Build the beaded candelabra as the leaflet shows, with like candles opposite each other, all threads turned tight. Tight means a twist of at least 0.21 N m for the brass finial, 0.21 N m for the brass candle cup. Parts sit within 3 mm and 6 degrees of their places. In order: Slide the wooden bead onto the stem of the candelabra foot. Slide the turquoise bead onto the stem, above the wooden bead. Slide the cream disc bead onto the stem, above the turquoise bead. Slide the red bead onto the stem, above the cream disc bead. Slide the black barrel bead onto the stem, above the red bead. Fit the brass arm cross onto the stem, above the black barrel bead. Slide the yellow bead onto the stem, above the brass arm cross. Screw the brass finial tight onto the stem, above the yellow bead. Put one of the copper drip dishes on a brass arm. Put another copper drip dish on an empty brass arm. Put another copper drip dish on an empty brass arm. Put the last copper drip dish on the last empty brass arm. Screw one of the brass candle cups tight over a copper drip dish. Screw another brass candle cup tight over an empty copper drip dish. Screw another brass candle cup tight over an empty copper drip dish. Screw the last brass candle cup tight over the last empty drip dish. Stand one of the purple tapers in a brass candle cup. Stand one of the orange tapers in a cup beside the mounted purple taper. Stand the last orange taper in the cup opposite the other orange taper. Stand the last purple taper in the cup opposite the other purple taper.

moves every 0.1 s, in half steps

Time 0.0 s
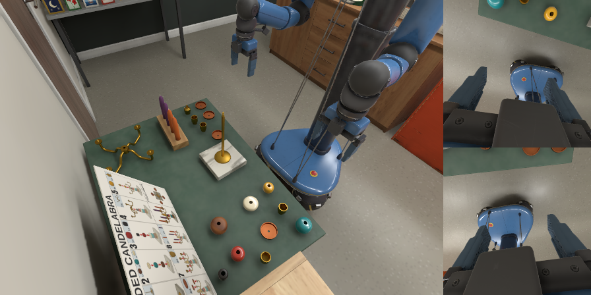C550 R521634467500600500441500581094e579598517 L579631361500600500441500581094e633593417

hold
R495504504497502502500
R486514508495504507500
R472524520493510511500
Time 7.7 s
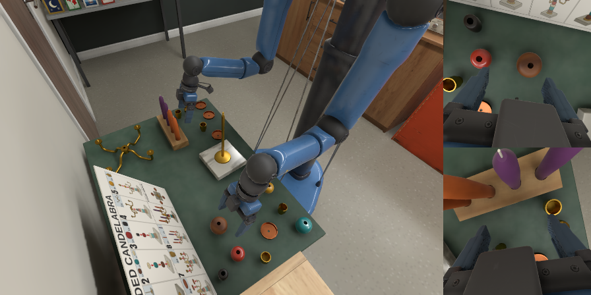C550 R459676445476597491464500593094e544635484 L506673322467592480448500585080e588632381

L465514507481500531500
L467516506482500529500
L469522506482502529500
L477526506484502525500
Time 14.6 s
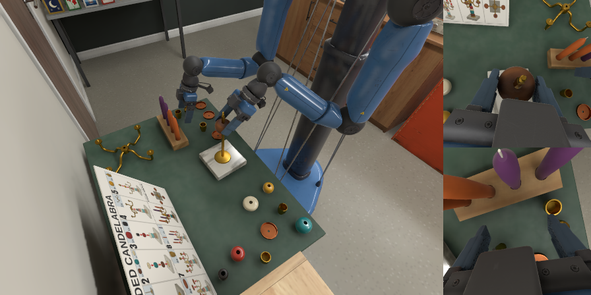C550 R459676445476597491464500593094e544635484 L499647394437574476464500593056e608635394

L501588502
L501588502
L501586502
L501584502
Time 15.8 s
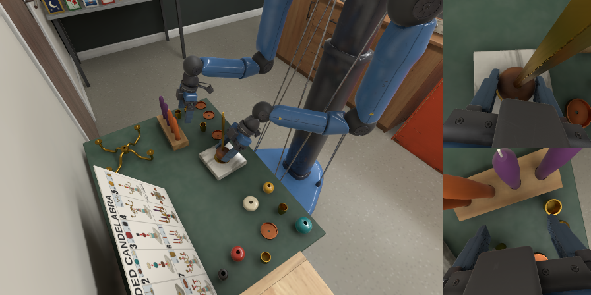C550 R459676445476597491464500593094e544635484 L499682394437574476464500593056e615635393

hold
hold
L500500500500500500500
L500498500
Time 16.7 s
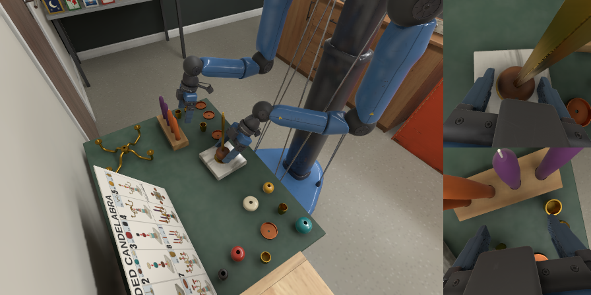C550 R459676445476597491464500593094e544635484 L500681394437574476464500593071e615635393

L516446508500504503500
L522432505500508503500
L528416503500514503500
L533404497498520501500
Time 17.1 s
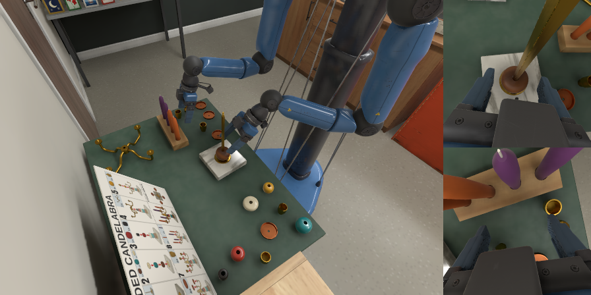C550 R459676445476597491464500593094e544635484 L505666395434573480471499596071e621634391

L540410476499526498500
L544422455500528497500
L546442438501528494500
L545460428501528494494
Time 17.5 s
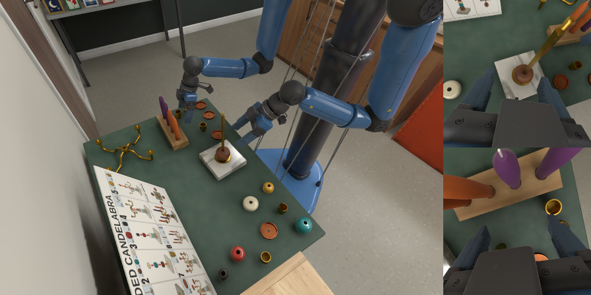C550 R459676445476597491464500593094e544635484 L514649387434574494491500600071e628632396

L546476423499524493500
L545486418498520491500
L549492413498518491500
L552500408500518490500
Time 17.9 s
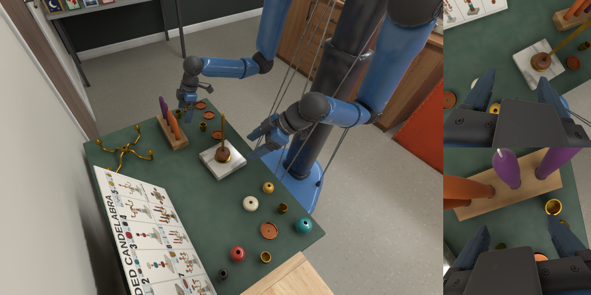C550 R459676445476597491464500593094e544635484 L524645369437578505508500600065e622633405

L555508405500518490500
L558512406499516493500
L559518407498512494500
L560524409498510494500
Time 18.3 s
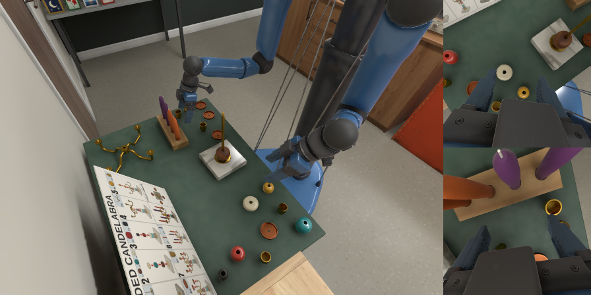C550 R459676445476597491464500593094e544635484 L537647349442581512520500598065e610635402

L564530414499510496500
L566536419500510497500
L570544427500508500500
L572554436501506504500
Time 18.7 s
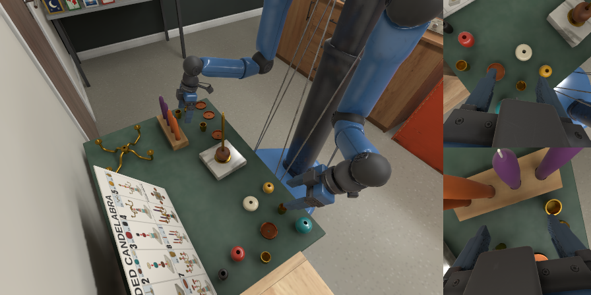C550 R459676445476597491464500593094e544635484 L551654332444581517528500596065e605635394

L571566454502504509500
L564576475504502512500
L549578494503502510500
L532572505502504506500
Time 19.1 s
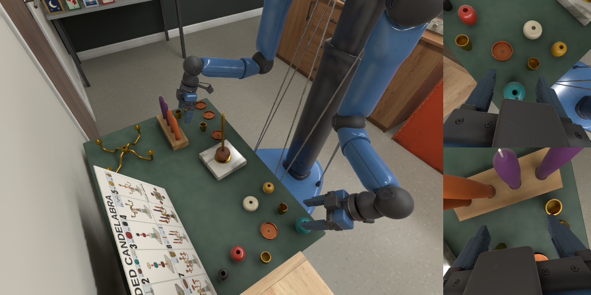C550 R459676445476597491464500593094e544635484 L564670325437575521531500595065e606635393

L515554506501502502500
L505534503500500500500
L503518500
hold
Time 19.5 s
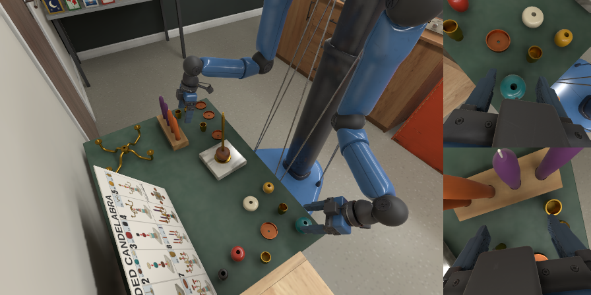C550 R459676445476597491464500593094e544635484 L566678326437574522533500595065e606635393

hold
hold
L499514498
L499528498
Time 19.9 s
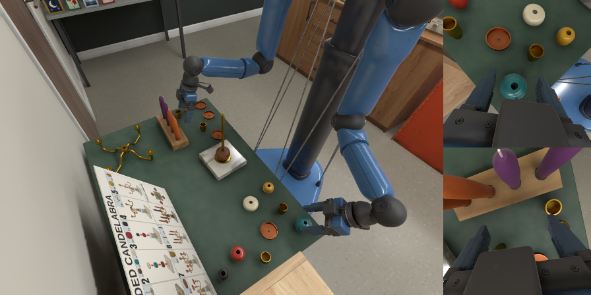C550 R459676445476597491464500593094e544635484 L566680326437574522533500595065e606635393

L499538498
L500544500
L500538500
L500526500
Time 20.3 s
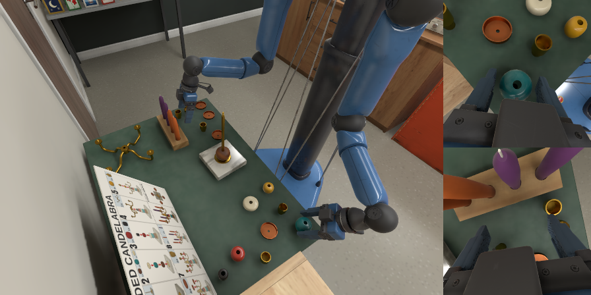C550 R459676445476597491464500593094e544635484 L566689326437574522533500595065e606635393

L500512500
hold
hold
L500500500500500500480
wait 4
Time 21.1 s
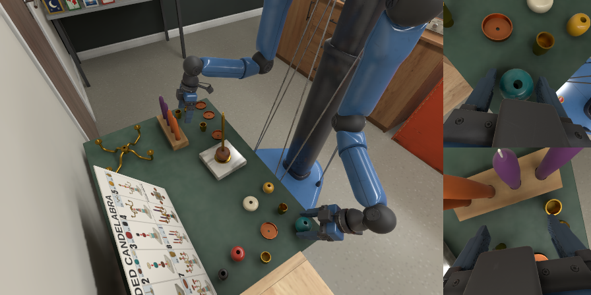C550 R459676445476597491464500593094e544635484 L566690326437574522532500595065e606635392

hold
hold
hold
hold
hold
L500498500500500500492
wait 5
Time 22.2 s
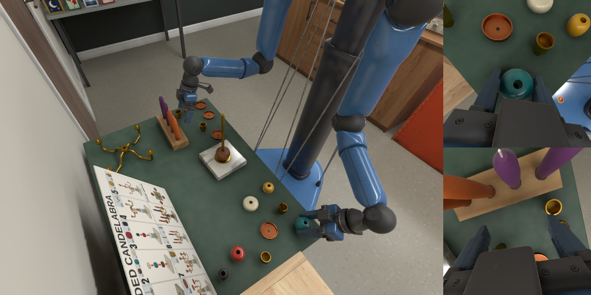C550 R459676445476597491464500593094e544635484 L566690326437574522532500595051e606635392

L500486500
L497468500501500502500
L479446496502500503500
L458432495501500504500
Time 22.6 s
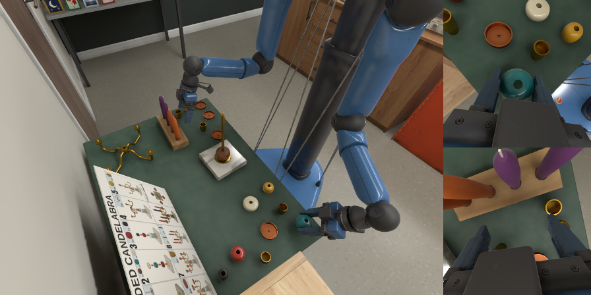C550 R459676445476597491464500593094e544635484 L564683325436574522532500595051e606635392

L439430507
L429434523500500500500
L426436536
L431438545
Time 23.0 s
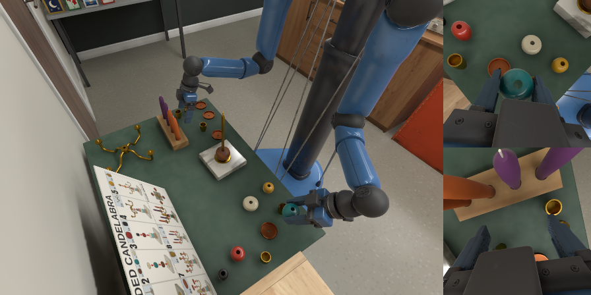C550 R459676445476597491464500593094e544635484 L549668330436574522532500595051e606635394

L435440554500502500500
L436440558
L439442561
L443442563
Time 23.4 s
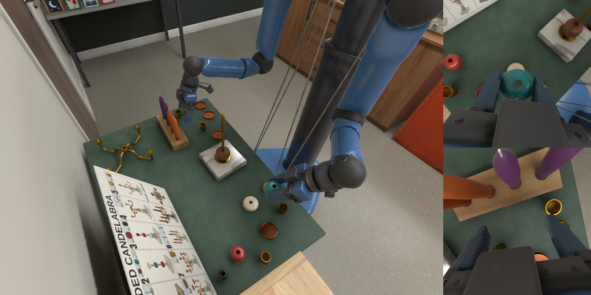C550 R459676445476597491464500593094e544635484 L535656342437574522533500594051e607635397

L445442566
L445442569500502500500
L448442569
L449444571
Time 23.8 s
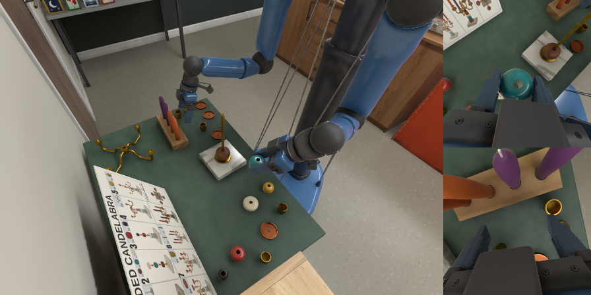C550 R459676445476597491464500593094e544635484 L523643357437575522533501594051e608635397

L450444573
L450444573
L452444574
L452444574
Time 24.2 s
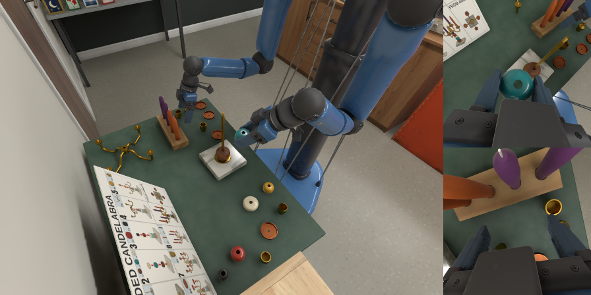C550 R459676445476597491464500593094e544635484 L513631373437575522533501594051e604635394

L453446576
L454448574
L458456566503500500500
L465466556
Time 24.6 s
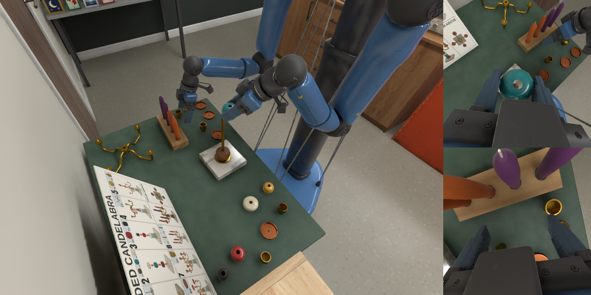C550 R459676445476597491464500593094e544635484 L503620389437575522533500594051e593634391

L477482539500498500500
L486496521
L495508509
L500516503
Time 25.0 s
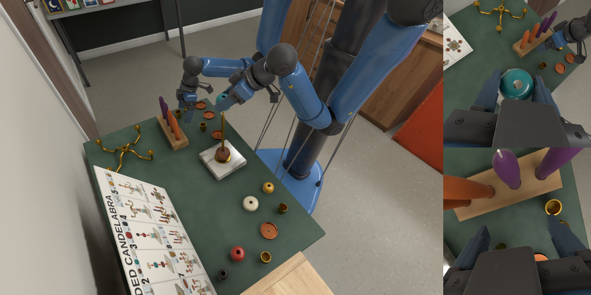C550 R459676445476597491464500593094e544635484 L499619395437575521532500595051e590634392

L500512500
hold
hold
L500510500
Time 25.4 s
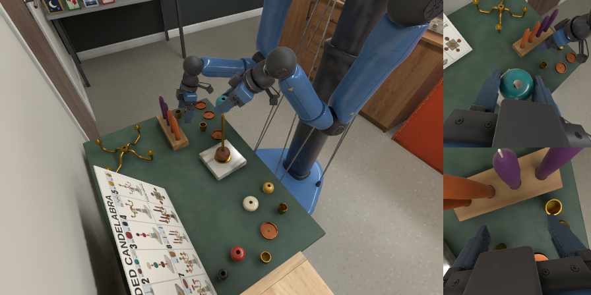C550 R459676445476597491464500593094e544635484 L499620395437575521532500595051e591634392

L499520498501500502500
L499528498
L502534499
L503546500
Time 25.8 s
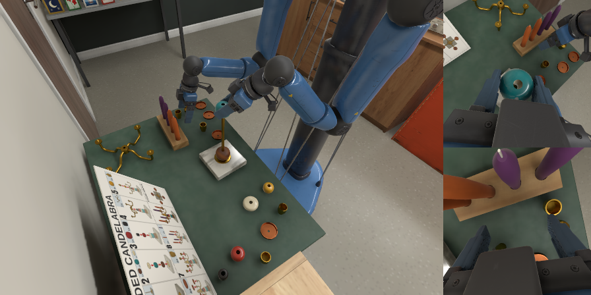C550 R459676445476597491464500593094e544635484 L499626395437574522532500595051e596635393

L500558500
L500570500
L500580500
L500586500
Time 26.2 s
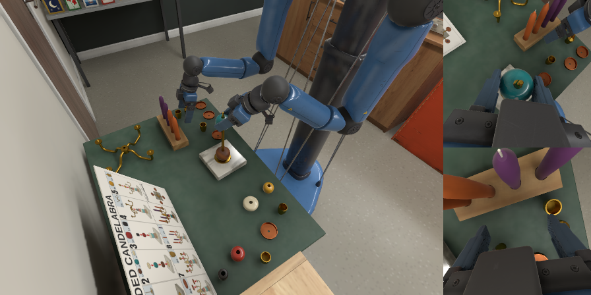C550 R459676445476597491464500593094e544635484 L499642395437574522532500595051e606635394

L501588502
L500588500
L500584500
L500572500
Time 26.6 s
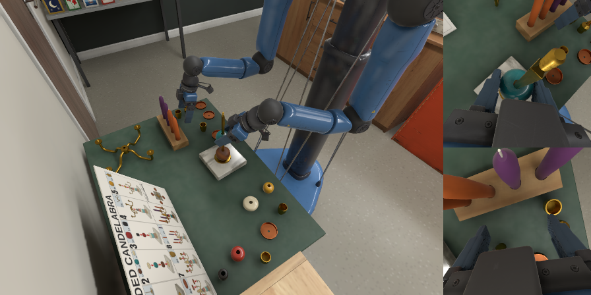C550 R459676445476597491464500593094e544635484 L499661395436574522532500595051e613635396

L500562500
L500546500
L502528499
L502512499
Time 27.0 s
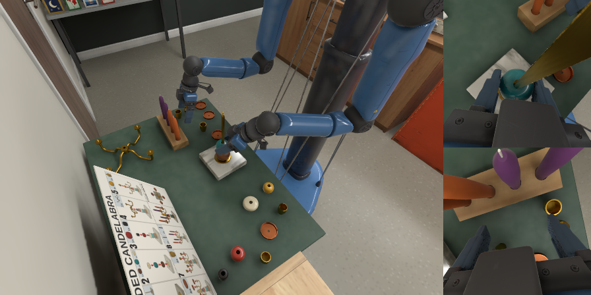C550 R459676445476597491464500593094e544635484 L499672395436574522532500595051e615635396

hold
L501500502
hold
L500500500500500500514
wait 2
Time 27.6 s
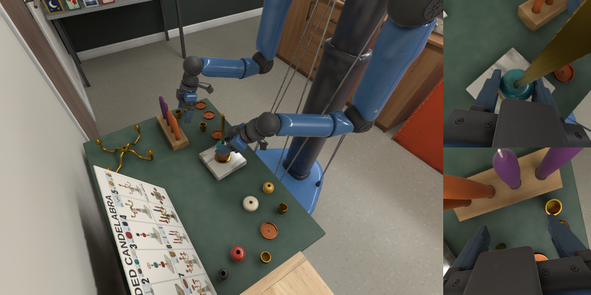C550 R459676445476597491464500593094e544635484 L499672395436574522532500595051e615635396

hold
L500500500
hold
hold
hold
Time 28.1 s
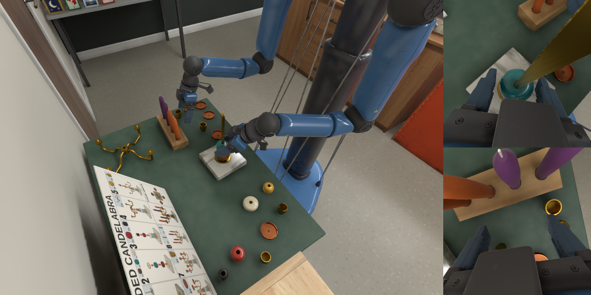C550 R459676445476597491464500593094e544635484 L499672395436574522532500595065e615635396

R516494495498496501500 L504486499
R534488488498492504500 L510468497499498498500
R557480475499486506500 L518452494499496498500
R577470462498482504500 L525440490499494498500
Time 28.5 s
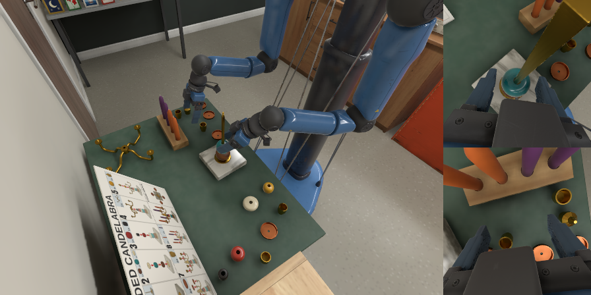C550 R468673441474596488456499590094e549635486 L502664394436575520530500595065e616635396

R587466452497480505500 L535428480500490497500
R587466446497480505500 L541424465500486497500
R588468443495480504500 L541436442499482498500
R587470439495480504500 L538454422499482498492
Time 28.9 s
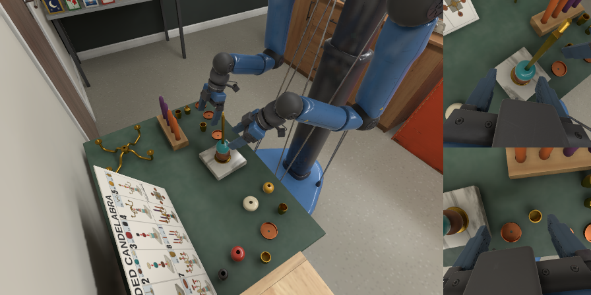C550 R487666429472594482444499583094e556635493 L510650384436576512519500598065e619634398

R586474435495480504500 L531474407500482497500
R583476434494478505500 L522490399500482497500
R582478430494476505500 L515502394500484500500
R580480424494476505475 L510510393500486500500
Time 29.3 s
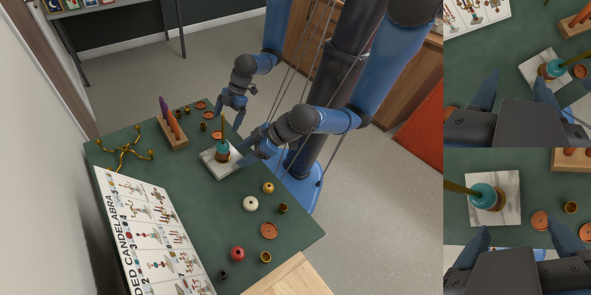C550 R506660414471592474431499572094e555634497 L515648362435576505507499600057e615634400

R576486419492476503500 L507518393499488498500
R573494414491474505500 L504522395499488498500
R564502406489472506500 L501528398500488500500
R554512401489470506500 L499532399498488501500
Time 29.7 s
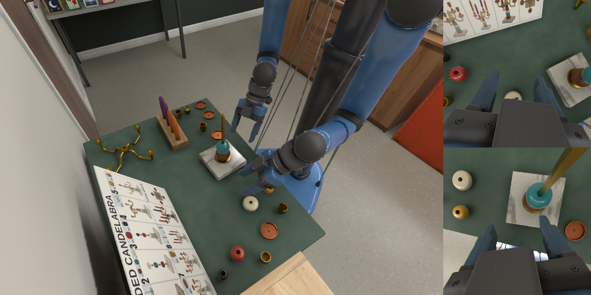C550 R520660395473589463418499557069e551635491 L515653340435576500499499600057e606635395

R542522398488470504500 L497534400498488501500
R531530394487470506500 L495538400497488500500
R518536394487472506500 L491544402498488501500
R509542396485472504500 L491550408498488501500
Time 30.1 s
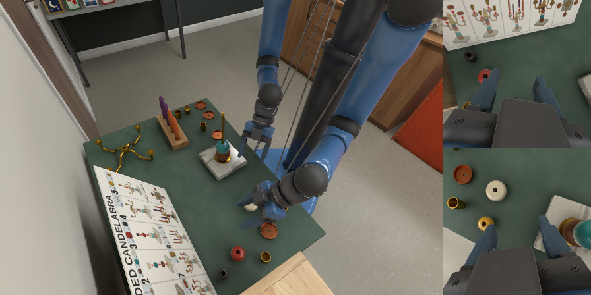C550 R526667372479584450407499538069e549635480 L514662318435575494491500600057e599635386

R502544396485474504500 L489556415498488501500
R499542399485476504500 L488562423498488501500
R500538406484478502500 L490566442498488501500
R501532418486480501500 L493562465498490501500
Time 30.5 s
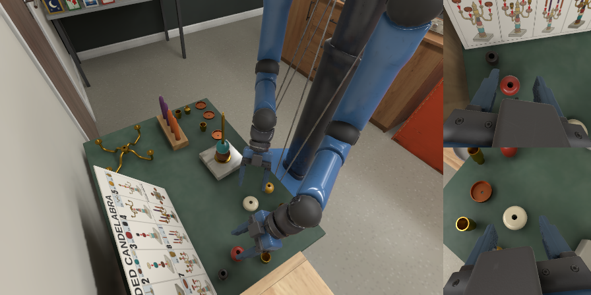C550 R526676351487578439402500521069e547633467 L511676304435575489482500598057e594633377

R501524440488486502500 L496546485
R500518462491492502500 L499530496
R501518482
R499518493 L501502502
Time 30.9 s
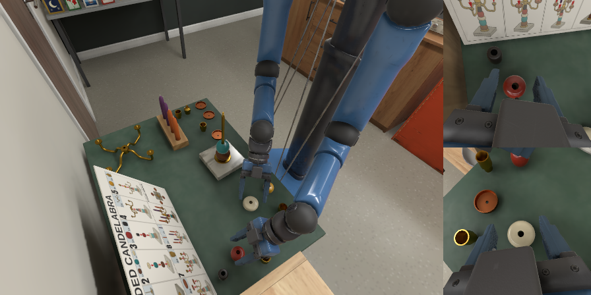C550 R526681344489575434401500516069e546631461 L511681302435575487481500598057e593632376

R498514501
R498504501
L500500500
hold
R500500500
R499510498
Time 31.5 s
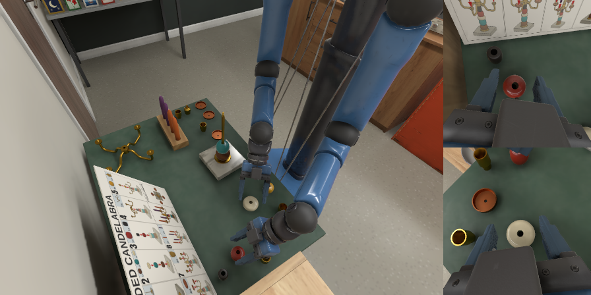C550 R526682344489575434401500516069e545631461 L511681302435575487481500598057e594633376

R499520498497500500500
R499530498
R500536500
R500528500
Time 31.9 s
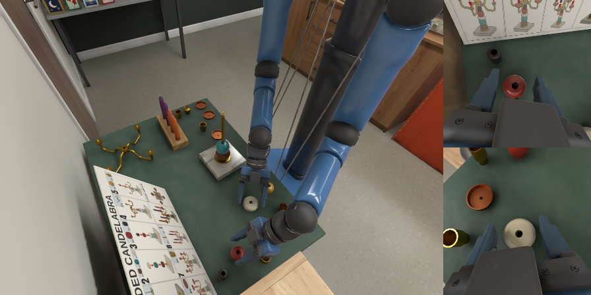C550 R526689343489574434401500516069e545631460 L511681302435575487481500598057e594633376

R500518500
hold
R500502500
R500500500500500500481
hold
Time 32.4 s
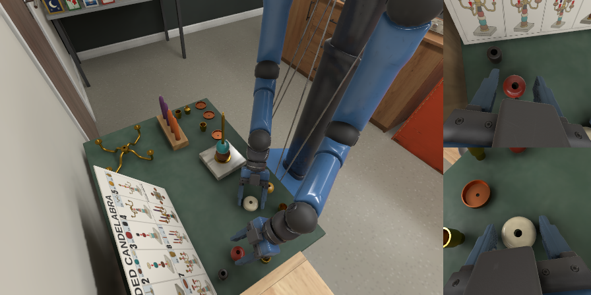C550 R526691343489574433401500516069e545631459 L511681302435575487481500598057e594633376

hold
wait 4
R500498500500500500493
hold
R500498500500500500504
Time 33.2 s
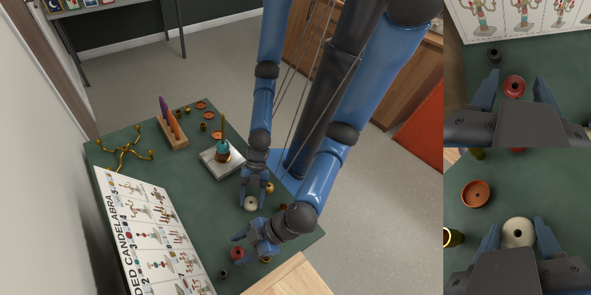C550 R526691343489574434401500516054e545631459 L511681302435575487481500598057e594633376

hold
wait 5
R501486502
R501468504500498500500
R495444517
